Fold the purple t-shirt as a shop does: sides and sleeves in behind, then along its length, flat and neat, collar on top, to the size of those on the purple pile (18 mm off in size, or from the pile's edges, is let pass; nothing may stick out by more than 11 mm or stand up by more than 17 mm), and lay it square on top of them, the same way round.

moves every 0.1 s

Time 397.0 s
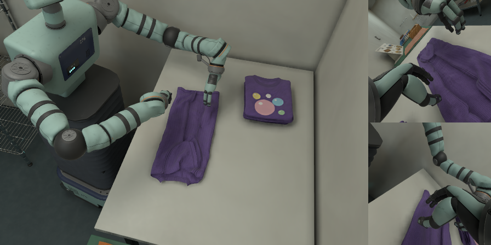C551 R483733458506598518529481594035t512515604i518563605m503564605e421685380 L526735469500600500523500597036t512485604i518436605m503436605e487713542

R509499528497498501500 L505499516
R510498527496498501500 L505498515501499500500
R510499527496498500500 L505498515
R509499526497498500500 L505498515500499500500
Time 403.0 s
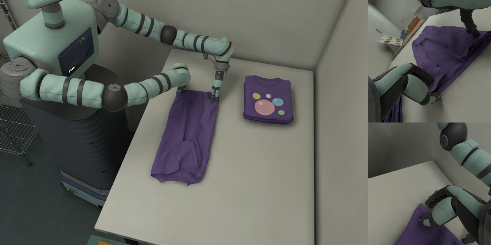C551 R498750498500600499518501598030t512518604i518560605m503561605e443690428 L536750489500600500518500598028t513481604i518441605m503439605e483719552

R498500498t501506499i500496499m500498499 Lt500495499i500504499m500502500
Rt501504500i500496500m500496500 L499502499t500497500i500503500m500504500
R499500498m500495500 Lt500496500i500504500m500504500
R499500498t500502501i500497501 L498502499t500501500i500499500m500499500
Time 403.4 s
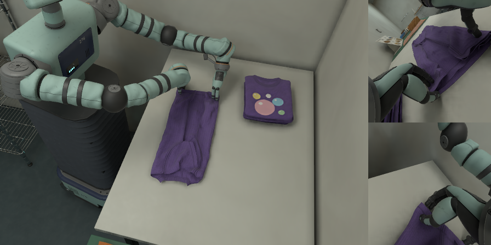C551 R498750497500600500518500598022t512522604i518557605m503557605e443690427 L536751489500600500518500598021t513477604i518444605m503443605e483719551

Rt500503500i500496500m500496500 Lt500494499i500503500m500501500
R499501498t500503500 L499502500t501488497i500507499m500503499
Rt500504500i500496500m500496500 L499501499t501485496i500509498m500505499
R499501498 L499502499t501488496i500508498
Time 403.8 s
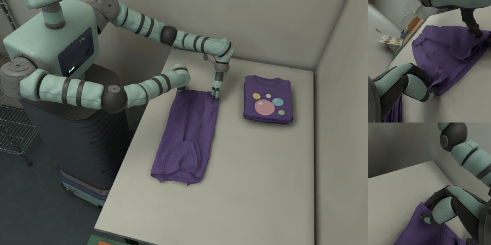C551 R498750496500600500518500598016t512524604i518552605m503553605e443690427 L536751488500600500518500598005t514466602i518450603m503447604e483719551

R499501498t500503500i500496500m500496500 L499502499i500506498m500504499
Rt500504500 Lt500495499m500503500
R499502498t500504500i500496500m500496500 L499501499t500495499
Rt500504500i500498500 Li499505499m500502500
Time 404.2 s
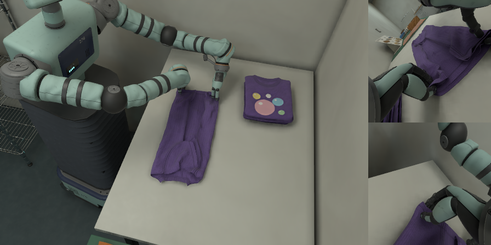C551 R498750496500600500518500598009t513527604i518548605m503549605e443690426 L535751488501600500518500598001t514465601i518452603m503449604e483719551

R498502498t500504500i500495500m500495500 L499502499t500494498m500503500
Rt500504500i500495500m500495500 L499502498i500506499
R499502499t500504500i500494500m500495500 Lt501493498
Rt501500500i500494499m500494500 L499502499t501492497m500503499
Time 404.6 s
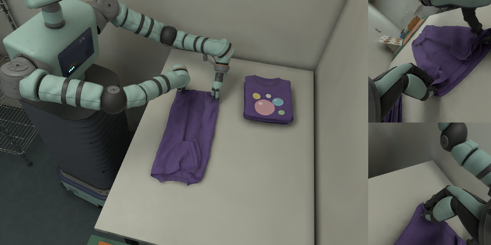C551 R498750495500600500518500598003t512529605i518545606m503544606e443689426 L535751487501600500518500598001t514465602i518453604m503451604e483719550

Ri500493498m500494500 Li499506498
R499502499t501504499i499496499m501498499 Lt500491497
Rt501512497i499493497m501497497
Rt502518494i498490495m501495496
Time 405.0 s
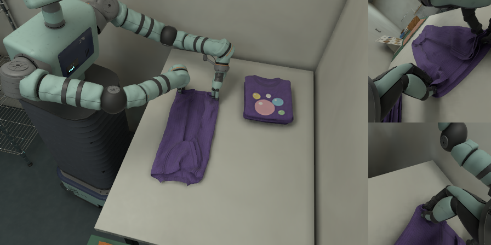C551 R498750495500600500518500598000t513529605i518541605m503542605e443690426 L535751487501600500518500598000t513465602i517453604m503452604e483719550

Rt502519493i498488495 Li500507498m501503500
hold
Lt501490496m500503499
Li500507497
Rt502519493
Rm500494497
R499500499 L499501500
R499497499 L499498500500501500500
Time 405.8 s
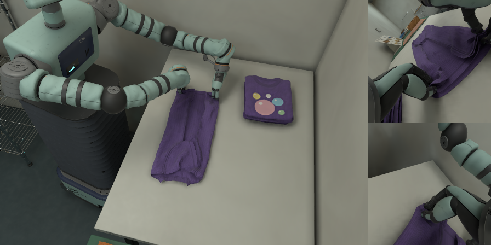C551 R498750495500600500518500598000t513529605i519541605m503542605e443689425 L535751487500600500518500598000t514465602i517453604m503453604e483719550

R499493499m501494497 L499494499
R498489498 L499489498
R497486497 L498485497
R497485497 L497484497500500501500
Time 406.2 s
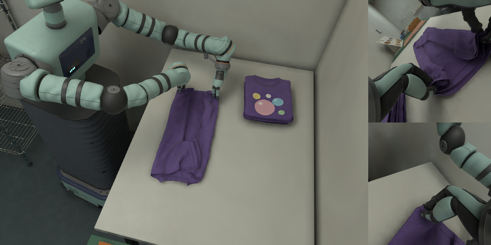C551 R498747495500600500518500598000t513529605i519541605m503541605e443687424 L536747487500600500519500598000t514465602i518453604m503453604e484717550

R497485496 L498485497
R497485495 L499485496
R497486495 L498485495
R497486494 L497486494
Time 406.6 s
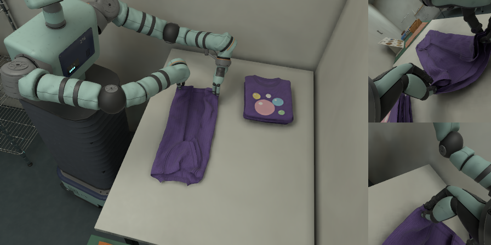C551 R497740493500600500518500598000t513529605i519541605m503541605e443683421 L535741485499600500519500598000t514465602i518453604m503453604e486714550

R497487494 L497488494
R497490495 L498490495
R498493496 L498492496
hold
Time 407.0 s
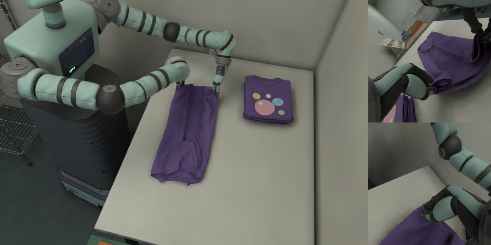C551 R497737491500600500518500598000t513529605i519541605m503541605e443681418 L535737483499600500519500598000t514465602i518453604m503453604e487712549

R498498500
L499498500
hold
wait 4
R497493496501500500500 L497492496
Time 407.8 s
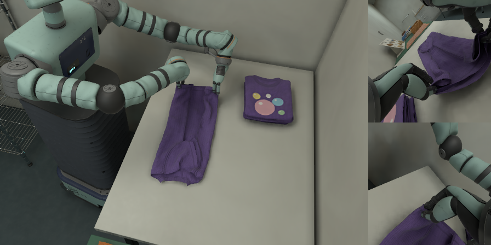C551 R497737491500600500518500598000t513529605i519541605m503541605e443680418 L535737483499600500519500598000t514465602i518453604m503453604e487712549

R495487491502500500500 L496485492
R494483488 L495482489500499499500
R493482487502499499500 L495480487
R492481486502499499500 L495479486
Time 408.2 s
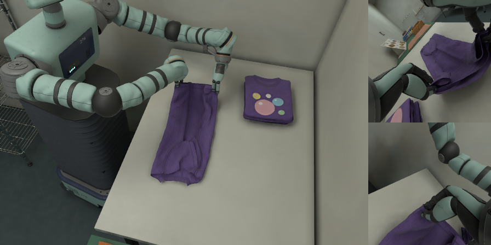C551 R495731486501600503518497598000t513529605i519541605m503541605e441677412 L534730478500600500518500598000t514465602i518453604m503453604e489709547

R491481485502500500500 L494479485
R491480483502500500500 L493479484
R491480482503500500500 L493479483501500499500
R491482482503500500500 L493481483502500499500
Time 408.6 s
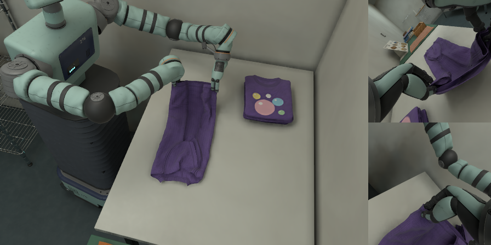C551 R492723479501600506518494598000t513529605i519541605m503541605e438674403 L532722472501600501518499598000t514465602i518453604m503453604e491704542

R491483482502500500500 L492483483502500499500
R491484483502500500500 L492484484502500500500
R491485484502500500500 L493486485503500500500
R492487485502500500500 L493488487
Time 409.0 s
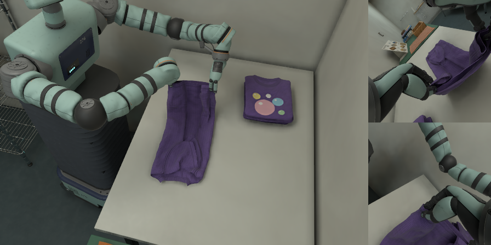C551 R489717473502600509518491598000t513529605i519541605m503541605e433671395 L530716465501600504518496598000t514465602i518453604m503453604e493699536

R494490488 L493490489501500499500
R496494493 L495494494
hold
L499498501500500500500
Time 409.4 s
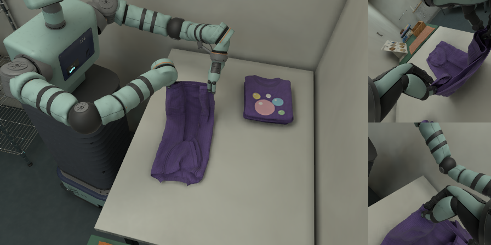C551 R488714468502599511518489598000t513529605i519541605m503541605e431670392 L528713462502600506518494598000t514465602i518453604m503453604e493697534

hold
hold
hold
B501497500
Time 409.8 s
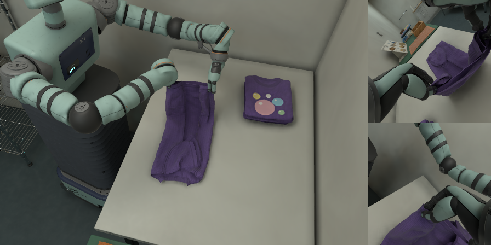C551 R488714469502599510518490598000t513529605i519541605m503541605e431670392 L528713462502600506518494598000t514465602i518453604m503453604e493697534

B505487500
B511473500
B517461500
B521452500
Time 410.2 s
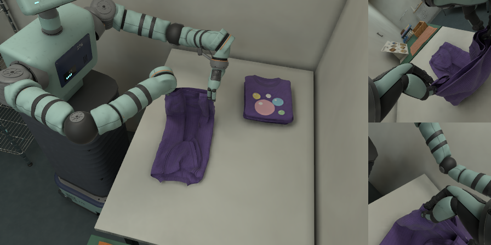C551 R487714455502599510518490598000t513529605i519541605m503541605e430671380 L527713448502600506518494598000t514465602i518453604m503453604e493697522

B522447499
L499499500 B522447499
B521451499
B518459500
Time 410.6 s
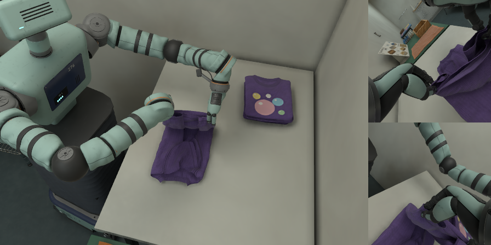C551 R485714429502599511518489598000t513529605i519541605m503541605e429670356 L525714422502600507518493598000t514465602i518453604m503453604e491697498

L499498504500500500500 B512471500
B507484500
hold
hold
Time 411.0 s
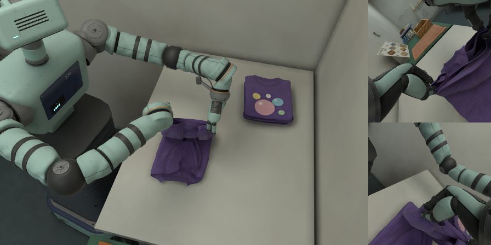C551 R485714422502599511518489598000t513529605i519541605m503541605e429670347 L525713415502600507518493598000t514465602i518453604m503453604e491697489

hold
hold
hold
hold
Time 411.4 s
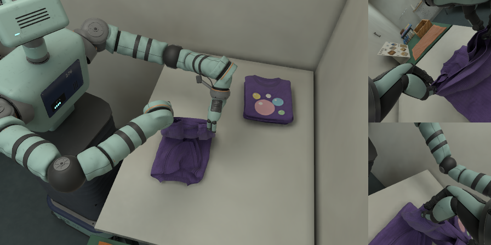C551 R485714423502599510518489598000t513529605i519541605m503541605e429671347 L525714416502600507518493598000t514465602i518453604m503453604e491697489

hold
hold
hold
hold
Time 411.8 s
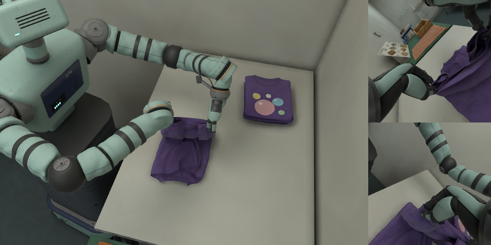C551 R485714424502599510518490598000t513529605i519541605m503541605e429670347 L525713417502600506518493598000t514465602i518453604m503453604e491697489

R496501494502500499500 L496500494502500499500
R493503487504500499500 L493503487503500498500
R491504483505500499500 L491505483504500497500
R490506482506500499500 L490505482505500497500
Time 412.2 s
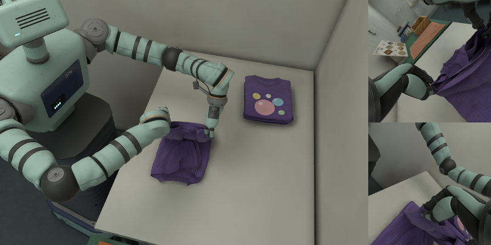C551 R483716418503599516518483597000t513529605i519541605m503541605e425674342 L523716411505599512518488598000t514465602i518453604m503453604e491697485

R490508482506500499500 L490507482506501497500
R490509482506500499500 L490509482506501497500
R491511482507500499500 L491511482506500496500
R492513482507499498500 L492512483506500496500
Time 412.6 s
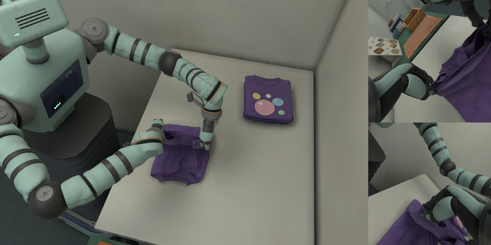C551 R479721411505596526518473595000t513529605i519541605m503541605e418681335 L520721404509597521518478596000t514465602i518453604m503453604e489696477

R493514482507499499500 L492514483505501496500
R494515483507500499500 L493514484505501496500
R494517485506500499500t502519493 L494516486505501496500
R495518487505500499500 L494517487504501496500
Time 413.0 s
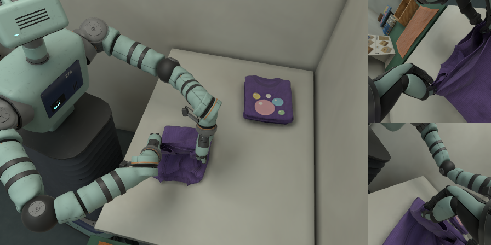C551 R477728403506593536517464592000t513530605i519541605m503541605e411690330 L518728397515595529518469593000t514465602i518453604m503453604e487696470

R495518489505500499500 L495517489503500496500
R496517490505500499500 L495517491503500497500
R497516492504500499500 L496516492503501497500
R497514494503500499500 L497513494503501497500
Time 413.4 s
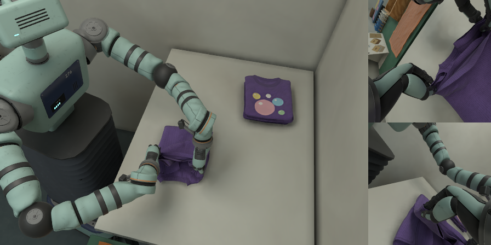C551 R476735399508591542516458589000t513530605i519541605m503541605e406697329 L516735393519593533517464592000t514465602i518453604m503453604e484698464

R498508497 L498507498
R499501500 L498500500
hold
hold
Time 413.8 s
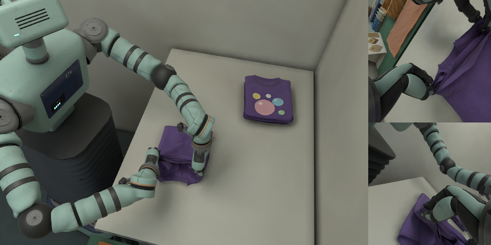C551 R476737399508590543516456589000t513530605i519541605m503541605e406699329 L516737392520592534517462591000t514465602i518453604m503453604e483698463

hold
L499499501
hold
R500498502
hold
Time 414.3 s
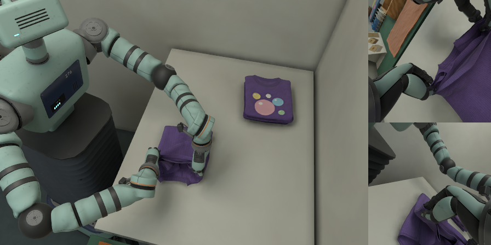C551 R476737399508590543516456589000t513530605i519541605m503541605e406699329 L516737391520592534517463591000t514465602i518453604m503453604e483699463

hold
hold
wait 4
R499501500501500500500 L499500500501500500500
R498503499502500500500 L499502499502500500500
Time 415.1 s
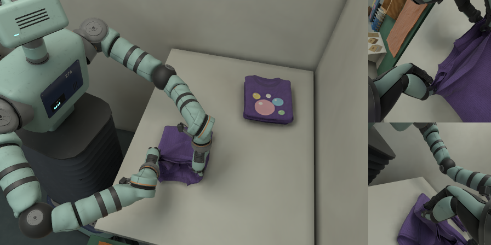C551 R476737399508590543516456588000t513530605i519541605m503541605e406700329 L516737392520592534517462591000t514465602i518453604m503453604e483698462

R498504497503500499500 L498503498503500499500
R498504496503500499500 L498504498504500499500
R498506496503500499500 L498505497504500499500
R498507497503500499500 L498505497504500499500
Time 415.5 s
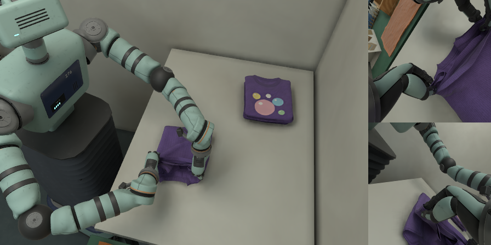C551 R475740397509587548515452586000t513530605i519541605m503541605e404703329 L516740390521589540516457589000t514465602i518453604m503453604e481697458

R498506497504500500500 L498506497505500499500
R498506496504501500500 L499506497505500499500
R498506496503501499500 L498505497504500499500
R498506497503500499500 L498504498503500499500
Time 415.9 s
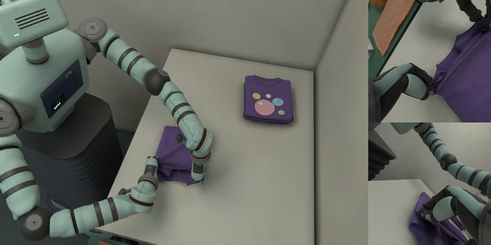C551 R475744395510585553516447583000t513530605i519541605m503541605e402707330 L516743388522586546516450585000t514465602i518453604m503453604e477695451

R498504498 L498503499503500499500
R498503499502500500500 L498502500503500499500
L498501501
hold
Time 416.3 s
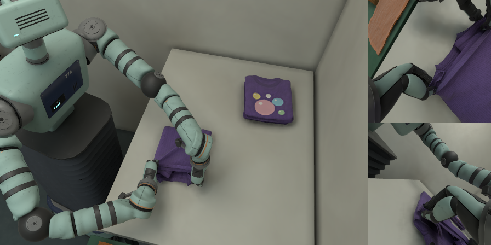C551 R474746394510583555516444581000t513530605i519541605m503541605e401709330 L516745387523584549515447583000t514465602i518453604m503453604e474693447

hold
hold
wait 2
L498498503
L498498504
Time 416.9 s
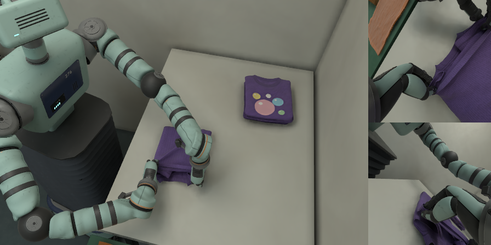C551 R474746394510583555516444581000t513530605i519541605m503541605e401709330 L516745387523584549515447583000t514465602i518453604m503453604e474693447

hold
hold
hold
L498498501
